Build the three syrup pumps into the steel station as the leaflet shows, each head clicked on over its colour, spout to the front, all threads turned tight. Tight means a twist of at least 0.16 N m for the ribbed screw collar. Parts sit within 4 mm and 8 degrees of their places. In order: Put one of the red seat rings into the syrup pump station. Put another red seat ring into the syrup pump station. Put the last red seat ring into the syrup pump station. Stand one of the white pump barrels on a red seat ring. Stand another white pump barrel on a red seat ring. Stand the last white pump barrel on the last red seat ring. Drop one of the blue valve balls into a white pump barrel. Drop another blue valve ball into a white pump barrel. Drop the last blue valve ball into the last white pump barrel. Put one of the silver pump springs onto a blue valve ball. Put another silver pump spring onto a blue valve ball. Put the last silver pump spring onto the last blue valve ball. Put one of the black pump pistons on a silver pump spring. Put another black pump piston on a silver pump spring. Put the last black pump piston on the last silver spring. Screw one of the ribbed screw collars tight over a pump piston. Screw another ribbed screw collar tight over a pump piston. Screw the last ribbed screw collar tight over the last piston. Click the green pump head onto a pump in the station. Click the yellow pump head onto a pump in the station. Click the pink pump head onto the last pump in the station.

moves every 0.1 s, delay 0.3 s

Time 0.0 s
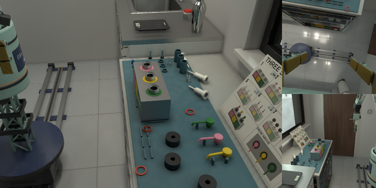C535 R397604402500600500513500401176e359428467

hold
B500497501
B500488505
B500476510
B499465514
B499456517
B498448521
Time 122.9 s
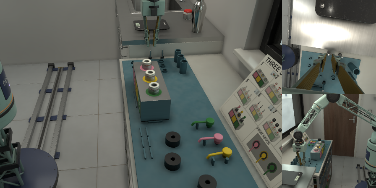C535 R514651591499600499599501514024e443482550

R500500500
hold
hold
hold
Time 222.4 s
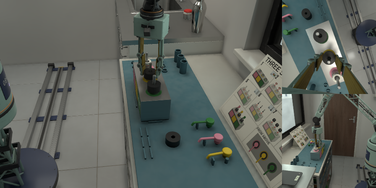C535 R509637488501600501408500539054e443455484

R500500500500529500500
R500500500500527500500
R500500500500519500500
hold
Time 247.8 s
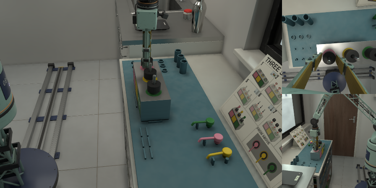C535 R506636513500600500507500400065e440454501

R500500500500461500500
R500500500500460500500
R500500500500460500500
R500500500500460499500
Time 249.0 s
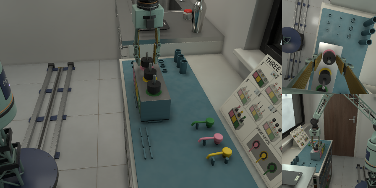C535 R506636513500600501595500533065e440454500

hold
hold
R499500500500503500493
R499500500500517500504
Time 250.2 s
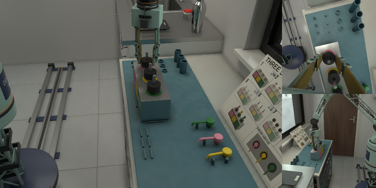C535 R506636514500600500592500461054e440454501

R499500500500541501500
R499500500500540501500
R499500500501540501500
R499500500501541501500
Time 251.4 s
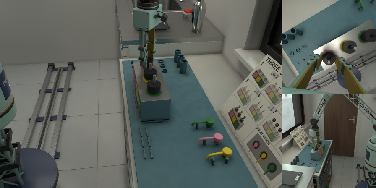C535 R506637513500600500438500422054e440454501

R499500501501541500500
R499500501501540500500
R499500501501540500500
R499500501501541500500
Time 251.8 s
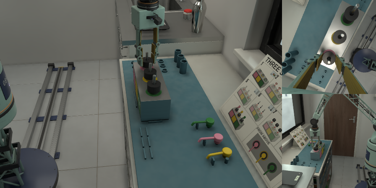C535 R506637513500600500404500472054e440454501

R499500501501541500500
R499500501500540500500
R499500501500540501500
R499500501501541500500
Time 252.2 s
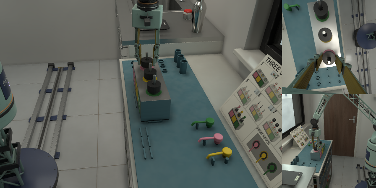C535 R506637513501600500406500533054e440454500

R499500501501541500500
R500500501501535501500
R500500501500520501500
hold
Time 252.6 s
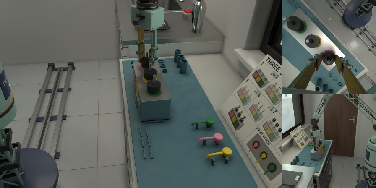C535 R506637513501600501442500581054e440454500

hold
R500500501500500500510
R500500501500500501500
hold
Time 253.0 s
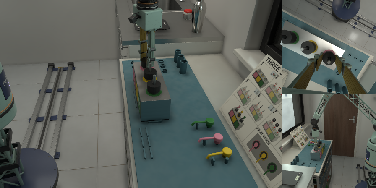C535 R506637513501600501457500590054e440454500

hold
hold
hold
hold
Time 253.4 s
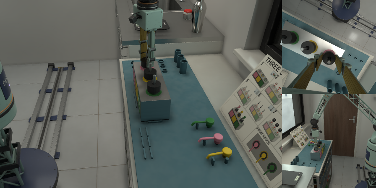C535 R506637513500600500457500590054e441455501

hold
hold
R500500500500488500500
R500500500500471500500
R500500500500462500500
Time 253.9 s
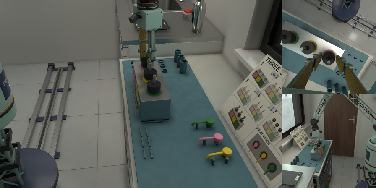C535 R506637514500600500457500590065e441455501

R500500499500460500500
R500500500500460500500
R500500500500460500500
R500500500500460500500
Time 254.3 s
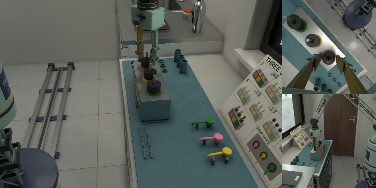C535 R506637513500600500418500558065e441455501

R500500500500460500500
R500500500500461500500
R500500500500461500500
R500500500500460500500
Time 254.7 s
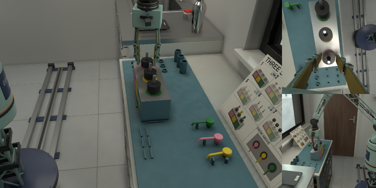C535 R506637513500600500400500500065e441455501

R500500500500460500500
R500500500500461500500
R500500500501461500500
R500500500501460500500
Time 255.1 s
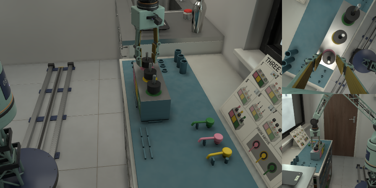C535 R506637513500600500418500442065e441455501

R500500500500460499500
R500500500500460499500
R500500500500461500500
R500500499500461500500
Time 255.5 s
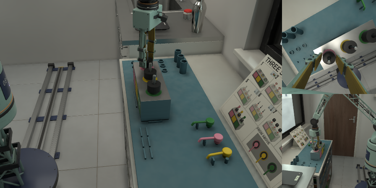C535 R506637513500600501466501406065e441454500

R500500500500460500500
R500500500500460500500
R500500500499460500500
R500500500500461499500
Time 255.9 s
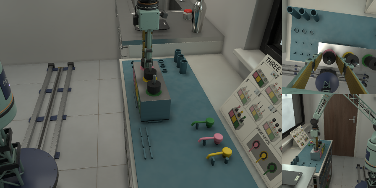C535 R506637513500600501526501403065e441454500

R500500500500461499500
R500500500500461500500
R500500501500460500500
R500500500500460500500
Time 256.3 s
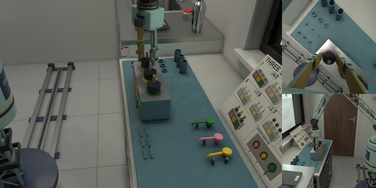C535 R506637513500600501576500436065e441454500

R500500499500460500500
R500500500500461500500
R500500500500461499500
R500500500500460499500
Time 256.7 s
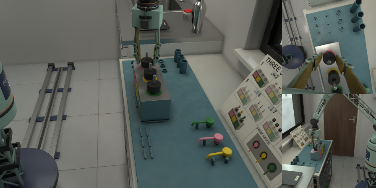C535 R506637513500600501600500492065e441455500

R500500500500460500500
R500500500500461500500
R500500500500465500485
R500500500500479500500
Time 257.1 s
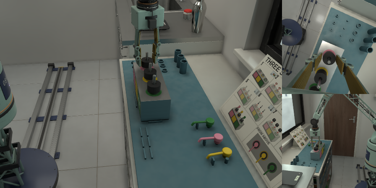C535 R506637513500600501586499551065e441454500

R500500500
R500500500500500500500
R500500500500504500500
R500500500500519500493
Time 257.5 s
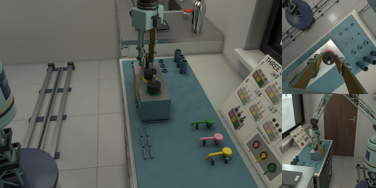C535 R506637513500600501565500576055e441455500

R500500500500533500504
R500500500500539500500
R500500500500540500500
R500500500500540500500
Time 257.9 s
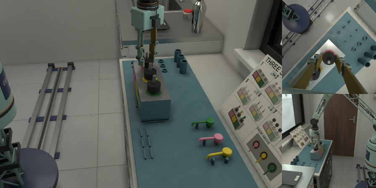C535 R506637514500600501583500556054e441455500

R499500500500540500500
R499500500500540500500
R499500499500540501500
R499500499500540501500
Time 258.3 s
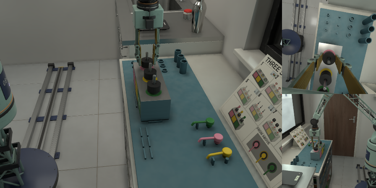C535 R506637514500600500600500498055e441454501

R499500500500540501500
R499500500500540501500
R499500500501540501500
R498500500501540500500
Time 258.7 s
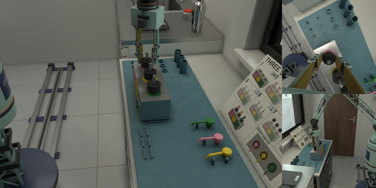C535 R506637514501600500581500441055e441455501

R498500500501540501500
R498500500500539502500
R498500500500539502500
R498500500501540500500
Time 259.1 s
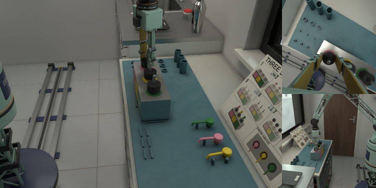C535 R506637513502600501532500405055e440454500

R498501500501540500500
R499500500501540501500
R499500501501540502500
R499500501501540501500
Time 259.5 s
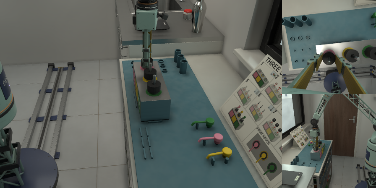C535 R506637513502600500472501404055e440454501

R499500501500540500500
R499500501500539500500
R499500501501539500500
R499500501501540500500
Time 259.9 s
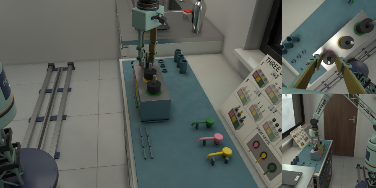C535 R506637513500600500422500438054e441455501

R499500501501540500500
R499500501501540500500
R499500501501535500500
R499500501500521500500
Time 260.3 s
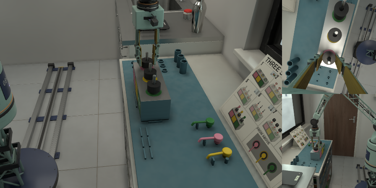C535 R506637513500600500400500494054e441455501

hold
hold
R499500501501501500500
R499500501501512500500
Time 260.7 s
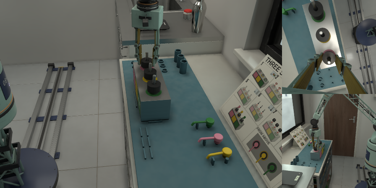C535 R506637513500600500404501528054e441455501

R499500501500523501500
R499500501500528501500
R499500501501527500500
R499500500501517500500
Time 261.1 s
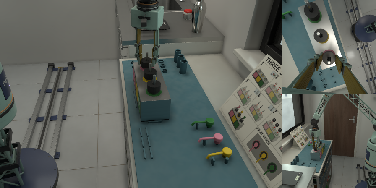C535 R506637513500600500410500545054e441455501

hold
hold
R498500500500502501500
hold
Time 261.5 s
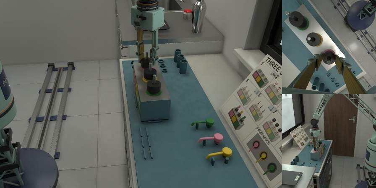C535 R506637514501600501424500565054e441455501

hold
R500500500500500500500
hold
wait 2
R500500500500500500514
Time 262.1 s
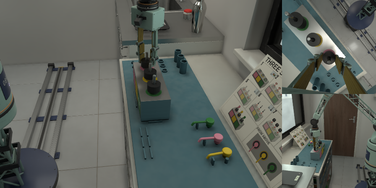C535 R506637514501600501425500566054e441455501

hold
hold
hold
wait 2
R499486500500501500500
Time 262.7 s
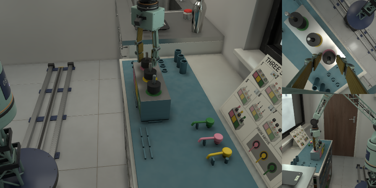C535 R506637514501600501425500566068e441455501

R499472499500500500478
R500459497500496501500
R506457493500491501500
R518464481500484501500
R528476467500477501500
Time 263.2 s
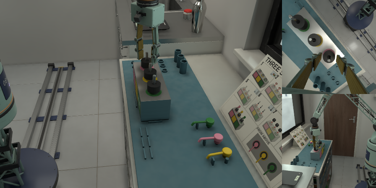C535 R506629513501600501424500565067e435448499

R536492459500474501500
R537502457500472501500
R537508457500471500500
R537514456500470500500
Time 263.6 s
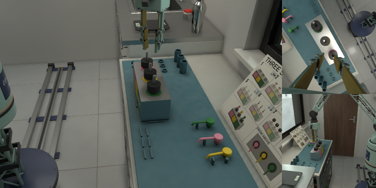C535 R515616503500600501409500542046e434447491

R536516457499470499500
R535517458499469498500
R535520459499469498500
R535522459499469498500
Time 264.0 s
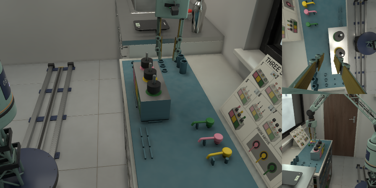C535 R530619485497600502400497499046e445458480

R535524459499469498500
R534524459499470498500
R533526460500471498500
R532528461500472498500
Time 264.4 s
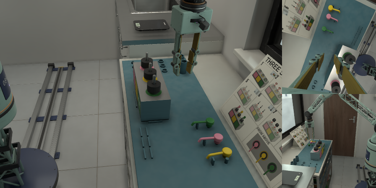C535 R545627468497600501411498454046e456472470

R533531462499473498500
R531533464499475498500
R523533473499480498500
R514529481499486497500
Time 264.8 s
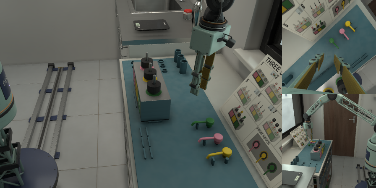C535 R559638451496600501439499421046e466490460

R507520491499492497500
R503512497
hold
R500501500
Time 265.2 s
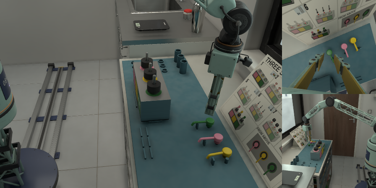C535 R568650440496600501463499407046e472504455

R500501500
hold
hold
hold
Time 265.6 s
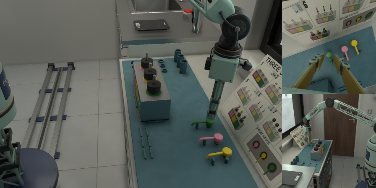C535 R568652440497600500464499407046e472504455

R500511501
R500521502
R500525502
R499519500
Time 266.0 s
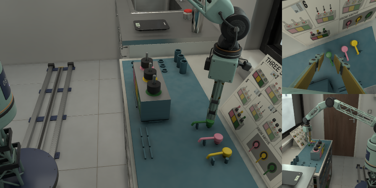C535 R568653440498600500464499407046e472505455

R499513500
R500510500
R500504500
hold
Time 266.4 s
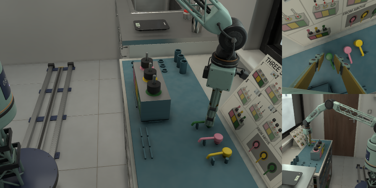C535 R568663441497600500464499407046e474510455

hold
R500500500500500499460
R500500500500500499460
R500499500500500500460
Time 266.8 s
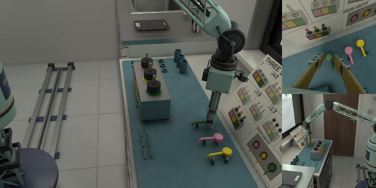C535 R568664441498600500464499407046e475511455

R500500500500500500460
R500501500500500500467
hold
hold
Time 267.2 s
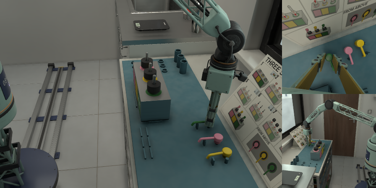C535 R568663441498600500464499407032e474510455

hold
R500486500
R499472501
R490458504
R481457508
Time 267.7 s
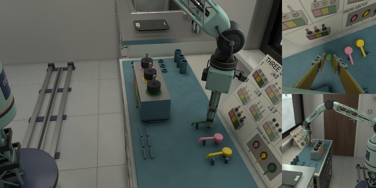C535 R568662441499600500464499407032e474509455

R471457512
R465461514
R461466516
R460467517500500502500
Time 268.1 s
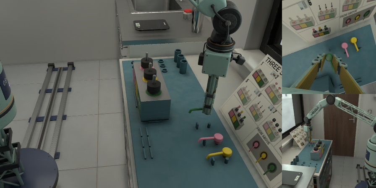C535 R561643444501600499464500407032e466489458

R459468517
R457471517
R456472518
R456473518501500503500
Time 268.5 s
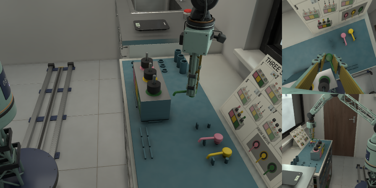C535 R544629451502600499464499407032e453468463

R455475519
R456479518
R463487515
R473496511501500502500
